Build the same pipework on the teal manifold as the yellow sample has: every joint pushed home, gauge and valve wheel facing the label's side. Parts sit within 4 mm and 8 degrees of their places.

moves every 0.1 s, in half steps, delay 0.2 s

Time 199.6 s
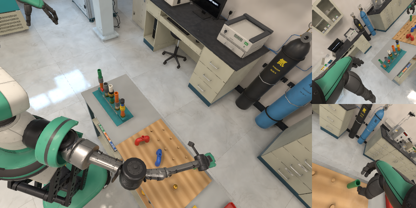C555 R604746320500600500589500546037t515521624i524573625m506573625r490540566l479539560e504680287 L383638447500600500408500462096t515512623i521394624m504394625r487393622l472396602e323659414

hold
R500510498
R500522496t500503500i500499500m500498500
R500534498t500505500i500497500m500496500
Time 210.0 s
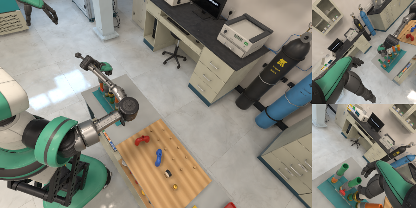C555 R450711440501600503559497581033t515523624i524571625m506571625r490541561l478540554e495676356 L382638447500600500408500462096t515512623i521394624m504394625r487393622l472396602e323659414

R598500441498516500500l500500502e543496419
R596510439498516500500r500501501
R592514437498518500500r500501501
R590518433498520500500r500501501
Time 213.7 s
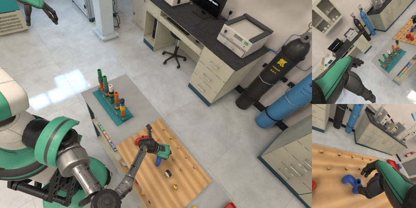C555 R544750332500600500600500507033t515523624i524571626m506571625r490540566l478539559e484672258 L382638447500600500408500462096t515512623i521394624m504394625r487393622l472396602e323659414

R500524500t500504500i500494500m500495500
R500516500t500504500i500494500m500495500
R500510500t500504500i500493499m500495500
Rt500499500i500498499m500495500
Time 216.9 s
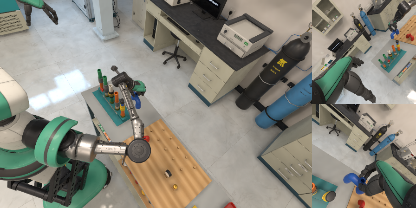C555 R497700404501600499579500561014t514530624i524559625m507560625r490542556l478541551e509675315 L383638447500600500408500462096t515512623i521394624m504394625r487393622l472396602e323659414

R402470557502480500500e483478589
R404492551500482500500
R411506545502484500500t503513496i498493498m499495498r500501500
R431528532500490502500
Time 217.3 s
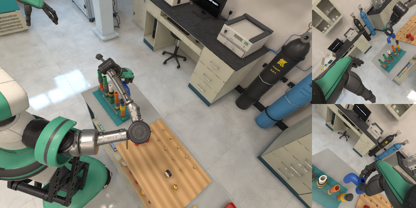C555 R478693416501600499570500571014t514530624i524559625m507560625r490542556l478541551e506671333 L382638447500600500408500462096t515512623i521394624m504394625r487393622l472396602e323659414

R451538522500492502500
R474538511
R488530502t501511497
R498516500502500500500
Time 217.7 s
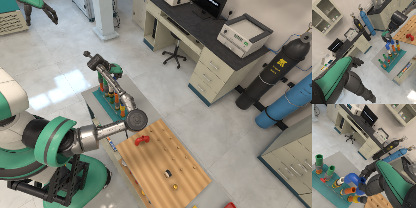C555 R465699423501600499565500576014t516531624i524560626m506560625r490543556l478541551e503673341 L382638447500600500408500462096t515512623i521394624m504394625r487393622l472396602e323659414

hold
hold
hold
R500498498502498502500
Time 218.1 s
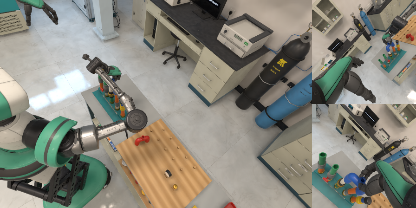C555 R465702423501600500565500576014t516531624i524560626m506560625r490543556l478541551e504674341 L382638447500600500408500462096t515512623i521394624m504394625r487393622l472396602e323659414

R500500498504494502500
R500502498506492504500
R500502498508492504500
R500504498506494504500
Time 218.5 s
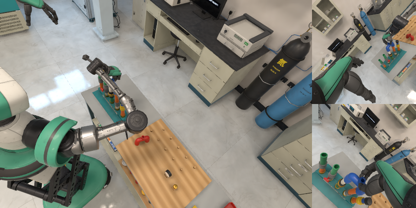C555 R464702423499600502562499578014t516531624i524560626m506560625r490543556l478541551e505674339 L382638447500600500408500462096t515512623i521394624m504394625r487393622l472396602e323659414

R500508498t500512496m500496498
R500510500
R500510500
R500510500
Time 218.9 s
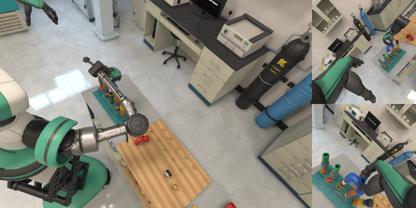C555 R464704423498600505560498580014t515531624i524560626m506560625r490543556l478541551e505675337 L382638447500600500408500462096t515512623i521394624m504394625r487393622l472396602e323659414

R500510500
R500510498
R500510498
R500510500
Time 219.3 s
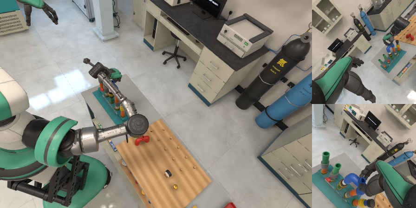C555 R464707422498600505560498580014t515531624i524560626m506560625r490543556l478541551e506676336 L382638447500600500408500462096t515512623i521394624m504394625r487393622l472396602e323659414

R500510500
R500510500
R500510500
R500508500
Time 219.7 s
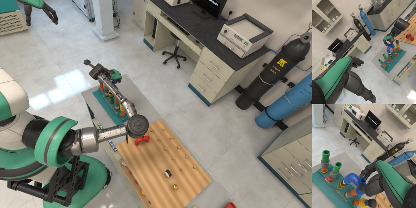C555 R464709423498600505560498580014t515531624i524560626m506560625r490543556l478541551e506677336 L382638447500600500408500462096t515512623i521394624m504394625r487393622l472396602e323659414

hold
hold
hold
Rt501508498i499494498m500497499
Rt500503500i500498500m500499500
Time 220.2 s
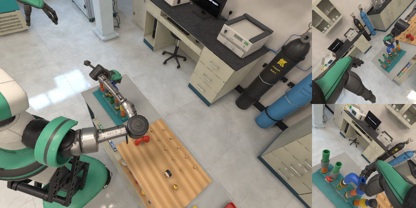C555 R464709423498600505560497580015t514530624i524560626m506560625r490543556l478541551e506677336 L382638447500600500408500462096t515512623i521394624m504394625r487393622l472396602e323659414

Rt500499500i500501500m500501500
R498502498t500499500i500502500
Rt500499500i500502500m500502500
R500498500t500498500i500503500m500503500
R500486500t500494500i500507500m500507500r500499501l500499501
R502470498500498500500i499508499m500507500r500498504l500499504
R514456492500496500500t501497500r500499503l500499503
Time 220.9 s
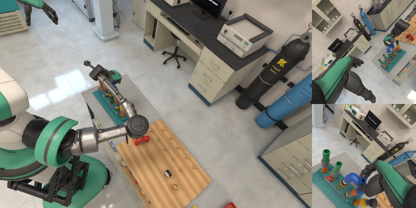C555 R464709423498600505560498580020t514528624i524563626m506563625r490543556l478541551e506677336 L382638447500600500408500462096t515512623i521394624m504394625r487393622l472396602e323659414

R531450481500490500500t501500500i500502499r500499507l501499506
R557462462500482500500t501499500i500502500m500502500l501499504
R576480446500472500500l501499504
R586506435498466500500r500500502
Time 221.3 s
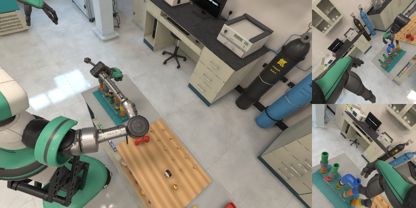C555 R468701420498600504556498583031t515524624i524570625m506569625r490541562l478540557e508675329 L382638447500600500408500462096t515512623i521394624m504394625r487393622l472396602e323659414

R584526433498462500500t500499500
R576544434498462498500r500500501
R570556434498462498500
R562564434498462498500
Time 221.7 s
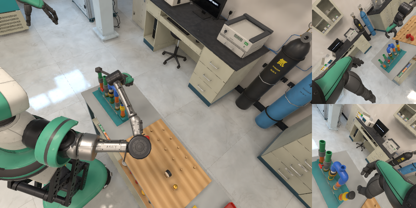C555 R485703407497600503534498594033t515523624i524571625m506571625r490541565l479539559e508675302 L383638447500600500408500462096t515512623i521394624m504394625r487393622l472396602e323659414

R560568434500464500500e471500407
R556572432500464500500
R554572432500464498500
R550574428498466498500
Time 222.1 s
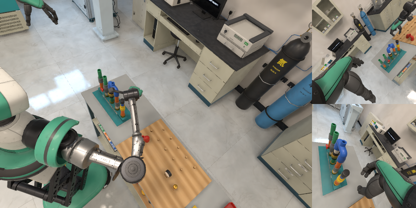C555 R498716394497600501509499600033t515522624i524571625m506571625r490541566l479539559e503675283 L382638447500600500408500462096t515512623i521394624m504394625r487393622l472396602e323659414

R548572426498466498500
R546570425500466498500
R544568425500468498500
R538562425500470498500
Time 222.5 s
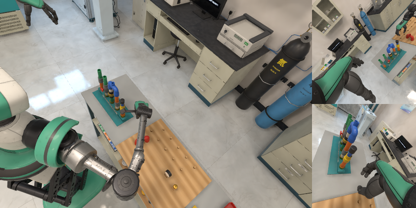C555 R508731379498600500485499599033t515522624i524571625m506571625r490540566l479539559e497674273 L382638447500600500408500462096t515512623i521394624m504394625r487393622l472396602e323659414

R534554427498474498500e483514477
R528542435498478498500
R520532447500482498500
R513526468
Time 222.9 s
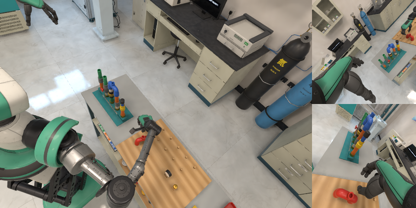C555 R515743364498600500466500594033t515522624i524571625m506571625r490540566l479539559e494677268 L382638447500600500408500462096t515512623i521394624m504394625r487393622l472396602e323659414

R506524484498496500500
R502516496
hold
hold
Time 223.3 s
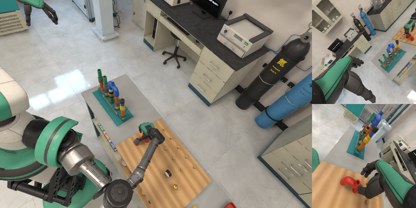C555 R518748358499600499460500592033t515522624i524571625m506571625r490540566l479539559e493677267 L382638447500600500408500462096t515512623i521394624m504394625r487393622l472396602e323659414

hold
R498506500
R500514500502500498500t500502500i500498500m500498500
R500524500t500504500i500496500m500496500
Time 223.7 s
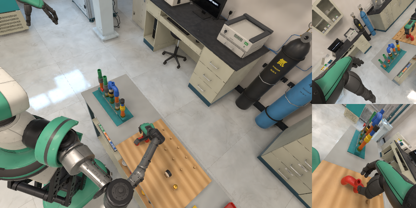C555 R517749358499600499460500592033t515522624i524571625m506571625r490540566l479539559e493677267 L382638447500600500408500462096t515512623i521394624m504394625r487393622l472396602e323659414

R500528500t500504500i500496500
R500526500t500504500i500496500m500496500
R500520500t500504500i500496500m500496500
R500512500i500496500m500496500
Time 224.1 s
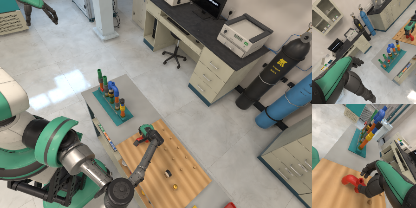C555 R517754358499600500460500592025t515527624i524567625m506567625r490540566l479539559e494678268 L382638447500600500408500462096t515512623i521394624m504394625r487393622l472396602e323659414

Rt500503500i500495500m500496500
Rt500504500i500495500m500496500
R500500500t500499500i500495500m500496500
Rt500501500i500499500m501500500
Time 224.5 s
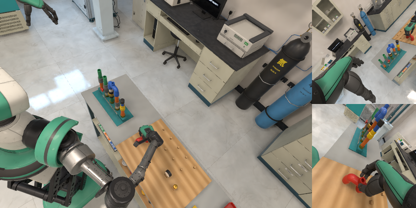C555 R517756358500600500460500592017t515530625i524561626m506562625r490540566l479539559e494678269 L382638447500600500408500462096t515512623i521394624m504394625r487393622l472396602e323659414

Rt500507498i499498499m500499499r500500499l500500499
Rt501513496i499497498m500497498r500500497l500500497
R500492500t501513497i499495498m500495498l501500497
R500476502t501511497i499494498m500494498r500500497
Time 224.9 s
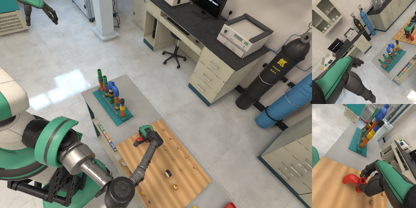C555 R518756358500600500460500592016t515531624i524561625m506562625r490540564l479539558e494678269 L382638447500600500408500462096t515512623i521394624m504394625r487393622l472396602e323659414

R498462514500502500500i499493498r500500497l501501497
R497458534500506500500
R494454560500512500500r500500497
R493450582500516500500i499494498r500501497l500500498
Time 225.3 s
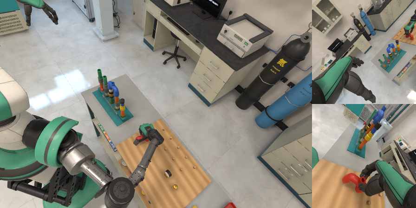C555 R517750361500600500462500592015t516531624i524561625m506561625r490540561l479540555e494677269 L382638447500600500408500462096t515512623i521394624m504394625r487393622l472396602e323659414

R489446594500520500500
R487442596500522500500
R483438595502524500500r500501498l500501499
R477438593502526500500
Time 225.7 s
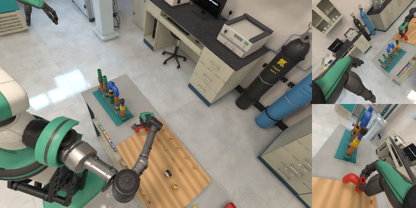C555 R516740379500600499474500597015t516531624i524561625m506561625r490541558l479540553e500676278 L383638447500600500408500462096t515512623i521394624m504394625r487393622l472396602e323659414

R471438591500528500500
R467436589500528500500r499501499l500501499
R465434587502530500500
R461434583502530500500
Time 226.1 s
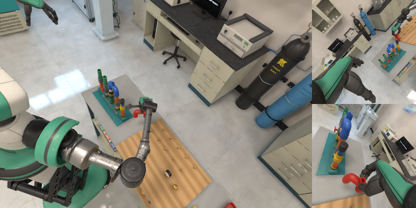C555 R510727398499600499493501600015t516531624i524561625m506561625r490542556l478541552e506676290 L382638447500600500408500462096t515512623i521394624m504394625r487393622l472396602e323659414

R454434579500532500500
R448434578500532500500
R442434576500534500500e507488594
R438436572500534500500e501482598
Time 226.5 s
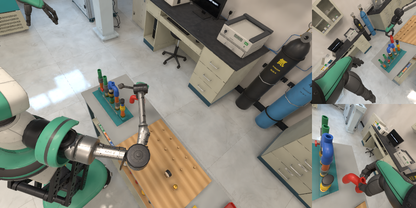C555 R502714414499600500514500599015t516531624i524561625m506561625r490543556l478542551e509677307 L383638447500600500408500462096t515512623i521394624m504394625r487393622l472396602e323659414

R434434568500534498500e493476600
R428440562500532498500
R424436560502532500500
R420442557500532500500
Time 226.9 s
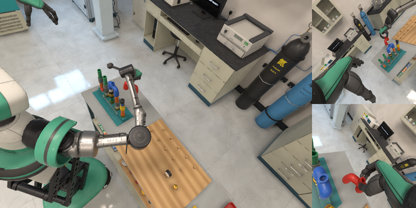C555 R488701429500600500537500593015t516531624i524561625m506561625r490543556l478542551e508673327 L382638447500600500408500462096t515512623i521394624m504394625r487393622l472396602e323659414

R414446553500532500500
R407450549500530500500
R403460545500528500500e439462594
R399470541500528498500e433462586
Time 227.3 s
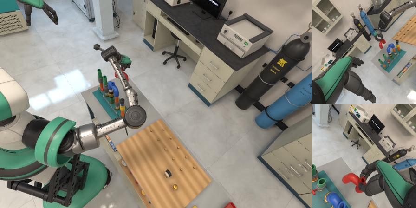C555 R471691440499600500557500582015t516531624i524561625m506561625r490543556l478542551e500667348 L383638447500600500408500462096t515512623i521394624m504394625r487393622l472396602e323659414

R399486535500526498500e428472580
R403504529500522500500e434484566
R419522523500516500500
R440532516500512500500
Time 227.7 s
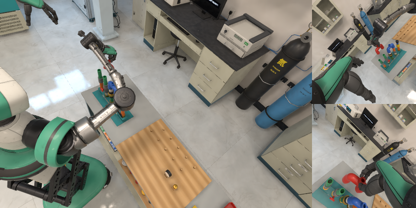C555 R451688447500600500571500571015t516531624i524561625m506561625r490543556l478542551e486661365 L382638447500600500408500462096t515512623i521394624m504394625r487393622l472396602e323659414

R462538509
R482532503502502500500
R494522500
hold
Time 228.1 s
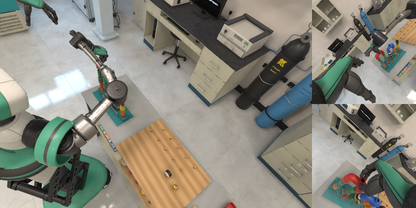C555 R442694450500600500575500567015t516531624i524561625m506561625r490543556l478542551e480663370 L382638447500600500408500462096t515512623i521394624m504394625r487393622l472396602e323659414

hold
hold
R500500498
R500504498498498500500
R500508498498496498500
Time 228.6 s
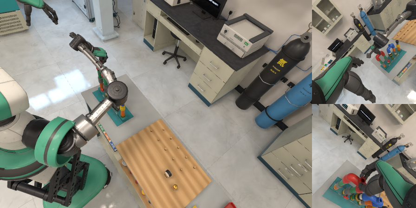C555 R442696450500600500574500567015t516531624i524561625m506561625r490543556l478542551e480664370 L382638447500600500408500462096t515512623i521394624m504394625r487393622l472396602e323659414

R500510498498496496500
R500510498498496496500
R498508500
R498508500500498500500
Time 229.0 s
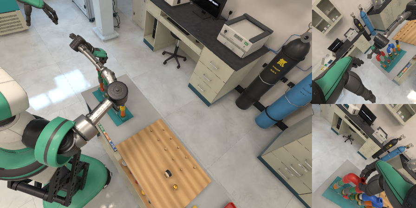C555 R442697449502600499573499568015t516531624i524561625m506561625r490543556l478542551e480665370 L382638447500600500408500462096t515512623i521394624m504394625r487393622l472396602e323659414

R500510500
R502510498
R502510498
R500510500
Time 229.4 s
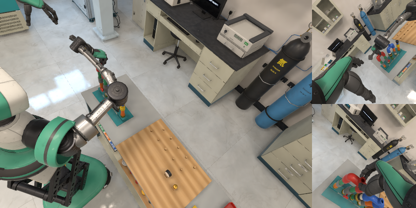C555 R442700449502600499572499569015t516531624i524561625m506561625r490543556l478542551e481666370 L382638447500600500408500462096t515512623i521394624m504394625r487393622l472396602e323659414

R500510500
R498510500
R500510498
R500512498
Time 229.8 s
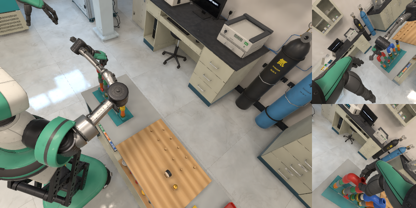C555 R442702449502600499572499569015t516531624i524561625m506561625r490543556l478542551e481667370 L382638447500600500408500462096t515512623i521394624m504394625r487393622l472396602e323659414

R500510498
R498510500
hold
R500498500
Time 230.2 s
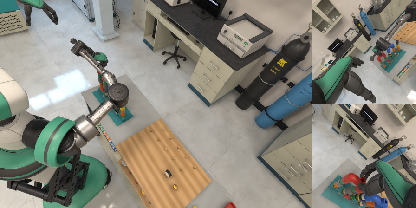C555 R442704449502600499572499569015t516531624i524561625m506561625r490543556l478542551e481668370 L382638447500600500408500462096t515512623i521394624m504394625r487393622l472396602e323659414

hold
hold
R500500500
hold
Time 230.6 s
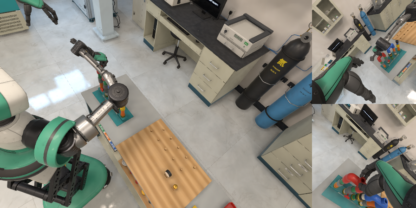C555 R442704449502600499572499569015t516531624i524561625m506561625r490543556l478542551e481668370 L382638447500600500408500462096t515512623i521394624m504394625r487393622l472396602e323659414

hold
Rt502510497i499496499m499494497
Rt501505499i500498500m500497499
R500498500t499500500i500500499m501500500
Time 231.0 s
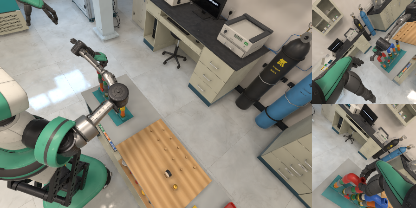C555 R442704449502600499572499569015t516531624i524561625m506561625r490543556l478542551e481668370 L382638447500600500408500462096t515512623i521394624m504394625r487393622l472396602e323659414

Rt499499500i500501500m501501500
Rt500498500i500502500m500502500
Rt500498500i500502500m500502500
R500496500t500497500i500503500m500504500
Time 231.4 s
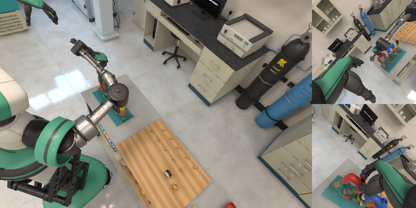C555 R442704449502600499572499569019t516529624i524563625m507563625r490543556l478542551e481668370 L382638447500600500408500462096t515512623i521394624m504394625r487393622l472396602e323659414

R500484500t500496500i500506500m500506500r500498503l500500502
R502468498r500498507l500499503
R508448492i500504500l501498506
R519438481t500499500i500501500r500500503
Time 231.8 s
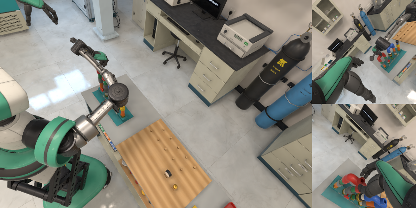C555 R442701449502600499572499569028t515525624i524568625m507568625r490541559l478541553e481666370 L382638447500600500408500462096t515512623i521394624m504394625r487393622l472396602e323659414

R543442461r500500502l500500503
R564460440r500500502l500500502
R580486427500502500500e568502430
R584506421r500500502e569508418
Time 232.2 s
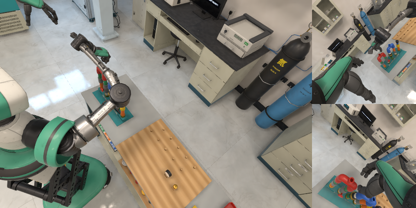C555 R450690442502600499572499569030t515524624i524569625m507569625r490540564l478540558e487664364 L382638447500600500408500462096t515512623i521394624m504394625r487393622l472396602e323659414

R584522419498502500500l501500501
R580530419498502500500
R578532424
R578534422498502502500l500499501
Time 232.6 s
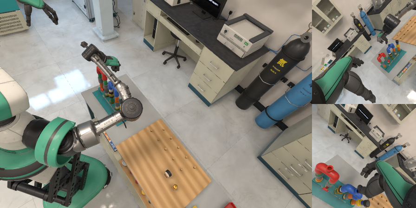C555 R466693426502600499573499568030t515524624i524569625m507569625r490540566l479540559e501667346 L383638447500600500408500462096t515512623i521394624m504394625r487393622l472396602e323659414

R578536420498502502500
R576536420500504500500
R574540420
R574540420
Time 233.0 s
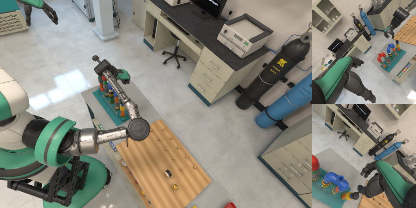C555 R482700410502600500574499567030t515524624i524569625m507569625r490540566l478539560e508673324 L382638447500600500408500462096t515512623i521394624m504394625r487393622l472396602e323659414

R572540420498502500500
R572538420
R569540418500502502500
R569540416500502502500
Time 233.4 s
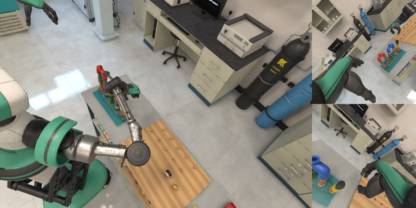C555 R497709394502600499575499566030t515524624i524569625m507569625r490540566l478539560e508676299 L382638447500600500408500462096t515512623i521394624m504394625r487393622l472396602e323659414

R569542416500504500500e457512389
R569540416
R565540416500502500500
R565542414
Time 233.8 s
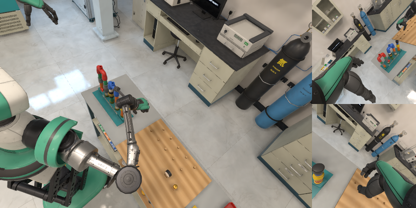C555 R511717377501600500576499565030t515524624i524569625m507569625r490540566l478539560e499678276 L382638447500600500408500462096t515512623i521394624m504394625r487393622l472396602e323659414

R565542414500502500500
R565542414500504500500e440506436
R563542414e442506444
R563542414500502500500e447504454
